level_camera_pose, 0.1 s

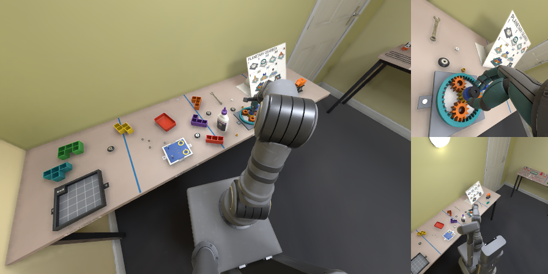R 255 514 537, 0 100 -2, 23 2 97, 30, tips 12 18 104, 21 61 105, 5 61 105. Base. Camera 586, 0 82 57, 100 0 0
R564628384500600498523502597030t500500500i500500500m500500500 B500500500

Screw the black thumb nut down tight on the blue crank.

R564628385500600500473500596030
